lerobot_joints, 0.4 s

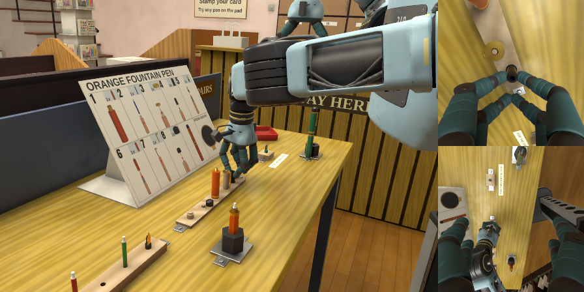R joints 44 109 -7 141 -51 101 62, 250 -299 330, 0 0 -100, -97 26 0, 112, tips 19 -66 131, 19 66 131, -19 66 131, -19 -66 131. L joints 76 -22 -102 57 -97 75 41, 381 -191 38, 0 -5 -100, 77 -64 3, 10, tips 19 14 130, 19 -12 130, -19 -5 131, -19 7 130. Torso joints 783. Base. Camera 305 626 397, 15 -93 -34, -98 -17 4
{"right_j1.pos": 44.3, "right_j2.pos": 109.1, "right_j3.pos": -6.8, "right_j4.pos": 141.5, "right_j5.pos": -50.5, "right_j6.pos": 101.5, "right_j7.pos": 61.8, "right_grip.pos": 100, "right_thumb_x.pos": 18.6, "right_thumb_y.pos": -65.9, "right_thumb_z.pos": 131.1, "right_index_x.pos": 18.6, "right_index_y.pos": 65.7, "right_index_z.pos": 131.2, "right_middle_x.pos": -18.6, "right_middle_y.pos": 65.7, "right_middle_z.pos": 131.2, "right_ring_x.pos": -18.6, "right_ring_y.pos": -65.7, "right_ring_z.pos": 131.2, "left_j1.pos": 76.4, "left_j2.pos": -21.6, "left_j3.pos": -101.9, "left_j4.pos": 57.5, "left_j5.pos": -96.9, "left_j6.pos": 74.9, "left_j7.pos": 41.4, "left_grip.pos": 9, "left_thumb_x.pos": 18.6, "left_thumb_y.pos": 14.5, "left_thumb_z.pos": 130.3, "left_index_x.pos": 18.6, "left_index_y.pos": -11.8, "left_index_z.pos": 130.3, "left_middle_x.pos": -18.6, "left_middle_y.pos": -4.9, "left_middle_z.pos": 130.7, "left_ring_x.pos": -18.6, "left_ring_y.pos": 7.0, "left_ring_z.pos": 130.5, "t1.pos": 783.0, "forward.pos": 0.0, "left.pos": 0.0, "turn_left.pos": 0.0}

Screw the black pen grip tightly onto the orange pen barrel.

{"right_j1.pos": 44.3, "right_j2.pos": 109.1, "right_j3.pos": -6.8, "right_j4.pos": 141.5, "right_j5.pos": -50.5, "right_j6.pos": 101.5, "right_j7.pos": 61.9, "right_grip.pos": 100, "right_thumb_x.pos": 18.6, "right_thumb_y.pos": -65.8, "right_thumb_z.pos": 131.2, "right_index_x.pos": 18.6, "right_index_y.pos": 65.7, "right_index_z.pos": 131.2, "right_middle_x.pos": -18.6, "right_middle_y.pos": 65.7, "right_middle_z.pos": 131.2, "right_ring_x.pos": -18.6, "right_ring_y.pos": -65.7, "right_ring_z.pos": 131.2, "left_j1.pos": 78.7, "left_j2.pos": -20.6, "left_j3.pos": -100.1, "left_j4.pos": 60.0, "left_j5.pos": -95.9, "left_j6.pos": 76.8, "left_j7.pos": 43.4, "left_grip.pos": 0, "left_thumb_x.pos": 18.6, "left_thumb_y.pos": 10.0, "left_thumb_z.pos": 128.8, "left_index_x.pos": 18.6, "left_index_y.pos": -4.7, "left_index_z.pos": 127.9, "left_middle_x.pos": -18.6, "left_middle_y.pos": 3.7, "left_middle_z.pos": 126.6, "left_ring_x.pos": -18.6, "left_ring_y.pos": 0.1, "left_ring_z.pos": 127.8, "t1.pos": 783.1, "forward.pos": -0.1, "left.pos": 0.1, "turn_left.pos": 0.0}
